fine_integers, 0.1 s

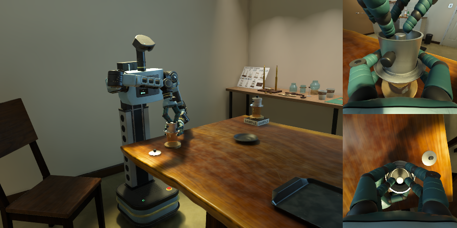R 481 -74 171, 37 -10 -92, -25 -97 0, 20, tips 19 -18 131, 19 18 131, -19 19 131, -19 -18 131. L 466 -72 96, 51 -85 -10, -86 -52 0, 56, tips 19 36 131, 19 -36 131, -19 -40 131, -19 40 131. Base. Camera 1710 -1025 609, -77 59 -25, 62 79 -5
48081,-7371,17105,30036,-3839,6041,2003,1859,-1804,13071,1857,1819,13108,-1857,1861,13133,-1857,-1824,13143,46623,-7212,9552,16877,-9555,15283,5615,1865,3590,13094,1857,-3645,13117,-1857,-4027,13131,-1857,4015,13135,0,0,0

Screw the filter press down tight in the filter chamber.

47984,-6454,17149,30948,6001,6232,2000,1860,-1814,13075,1857,1834,13113,-1857,1902,13131,-1857,-1819,13148,46623,-7211,9554,16881,-9553,15289,4107,1860,2537,12969,1957,-1580,12722,-1757,-1630,12736,-1757,1616,12735,8,-4,0
